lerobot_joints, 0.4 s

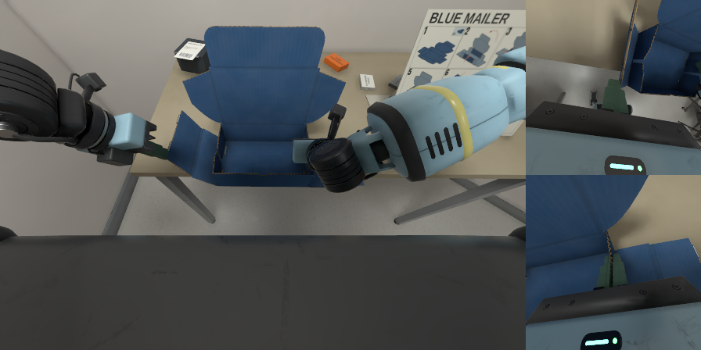R joints 138 26 -129 131 -149 76 123, 508 -123 55, 76 0 -65, 0 -100 0, 2. L joints 125 68 -89 138 -97 71 71, 420 218 126, 30 -27 -92, -5 -96 26, 0. Torso joints 342. Base. Head 0 62. Camera 197 1 444, 47 0 -88, 0 -100 0
{"right_j1.pos": 138.2, "right_j2.pos": 26.2, "right_j3.pos": -129.3, "right_j4.pos": 130.6, "right_j5.pos": -149.0, "right_j6.pos": 76.4, "right_j7.pos": 123.1, "right_grip.pos": 2, "left_j1.pos": 125.5, "left_j2.pos": 68.3, "left_j3.pos": -89.4, "left_j4.pos": 137.8, "left_j5.pos": -96.9, "left_j6.pos": 71.1, "left_j7.pos": 70.5, "left_grip.pos": 0, "t1.pos": 341.9, "forward.pos": 0.0, "left.pos": 0.0, "turn_left.pos": 0.0, "pan.pos": 0.0, "tilt.pos": 62.0}

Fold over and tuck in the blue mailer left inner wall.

{"right_j1.pos": 135.9, "right_j2.pos": 25.6, "right_j3.pos": -130.9, "right_j4.pos": 129.2, "right_j5.pos": -152.5, "right_j6.pos": 77.0, "right_j7.pos": 124.5, "right_grip.pos": 0, "left_j1.pos": 131.6, "left_j2.pos": 45.2, "left_j3.pos": -89.9, "left_j4.pos": 134.4, "left_j5.pos": -97.7, "left_j6.pos": 87.4, "left_j7.pos": 88.7, "left_grip.pos": 0, "t1.pos": 343.1, "forward.pos": -0.1, "left.pos": 0.0, "turn_left.pos": 0.0, "pan.pos": -0.1, "tilt.pos": 61.9}
